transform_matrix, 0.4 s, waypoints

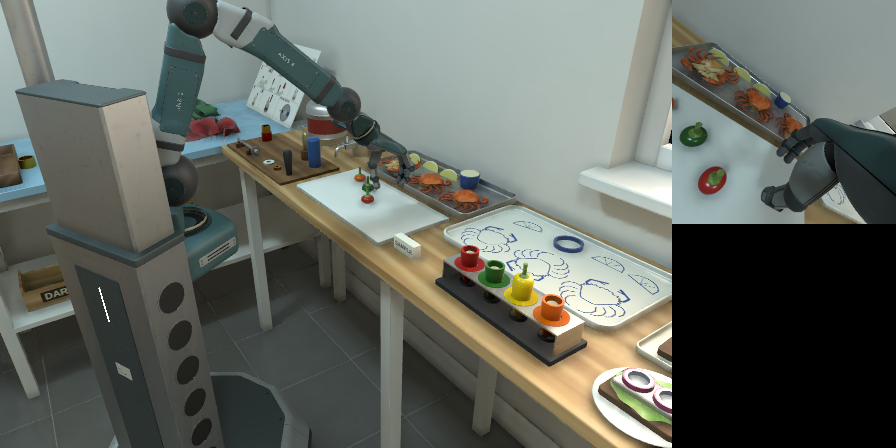R 444 -320 86, 0 -1 -100, 76 -65 0, 45, tips 15 16 124, 24 76 125, 6 77 126. Base. Camera -632 -863 605, 74 48 -46, 53 -85 -4
matrix: 0.655 0.756 -0.004 0.444 0.756 -0.655 -0.005 -0.320 -0.007 0.000 -1.000 0.086; gripper: 0.045; thumb: 0.015 0.016 0.124; index: 0.024 0.076 0.125; middle: 0.006 0.077 0.126
base: 0.000 0.000 0.000

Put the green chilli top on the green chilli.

matrix: 0.460 0.888 -0.001 0.518 0.888 -0.460 0.005 -0.217 0.003 -0.003 -1.000 0.072; gripper: 0.046; middle: 0.006 0.078 0.126
